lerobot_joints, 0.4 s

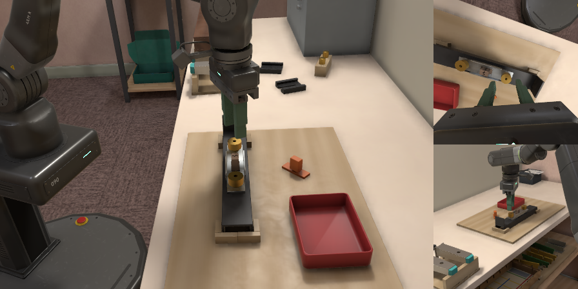R joints -2 41 62 0 76 139, 648 -45 103, 0 0 -100, -69 73 0, 42. Torso joints 344. Camera 889 -666 482, -35 77 -53, 92 38 -6
{"j1.pos": -2.0, "j2.pos": 41.2, "j3.pos": 62.4, "j4.pos": 0.1, "j5.pos": 76.2, "j6.pos": 138.6, "grip.pos": 38, "t1.pos": 343.8}

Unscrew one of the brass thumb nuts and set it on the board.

{"j1.pos": -2.1, "j2.pos": 42.2, "j3.pos": 63.3, "j4.pos": 0.0, "j5.pos": 74.8, "j6.pos": 139.1, "grip.pos": 38, "t1.pos": 343.8}
